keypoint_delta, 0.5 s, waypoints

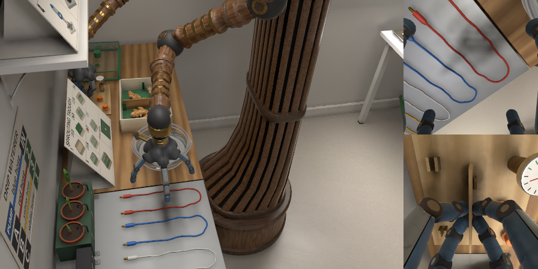R -538 1297 1656, -1 100 1, 83 1 -56, 13, tips 0 -17 179, 16 0 180, 0 16 179, -16 0 180. L -116 1194 1039, 0 100 0, -21 0 98, 195, tips 0 110 179, 110 0 179, 0 -110 179, -110 0 179. Base. Camera 2138, 2 69 73, 100 -2 0

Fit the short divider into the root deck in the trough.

R500500500511500493489500507t500528482i460499469m500461470r540500470 B500500500
